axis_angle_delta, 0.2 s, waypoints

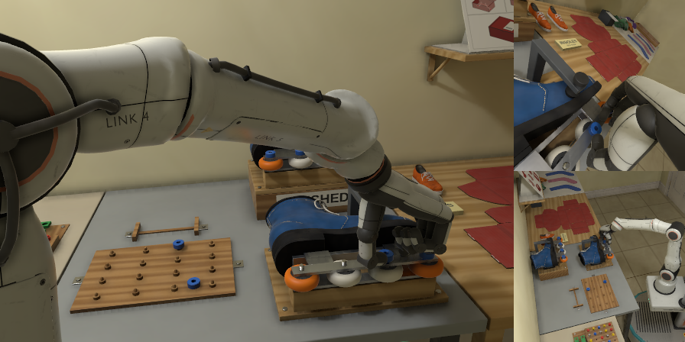R 527 -327 92, 0 1 -100, 57 -82 0, 16, tips 21 38 155, 25 90 156, 9 62 105, -14 57 94, -30 55 85. Base. Camera -110 -239 516, 90 20 -38, 19 -98 -5

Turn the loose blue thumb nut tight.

position: 1.3 2.0 -0.1; rotation: -0.95 -0.28 -0.16 0.3; gripper: 1.3; thumb: 0.3 0.4 -0.1; index: 0.0 -0.1 0.0; middle: 0.0 0.0 0.0; ring: 0.0 0.0 0.0; little: 0.0 0.0 0.0
base: 0.0 0.0 0.0
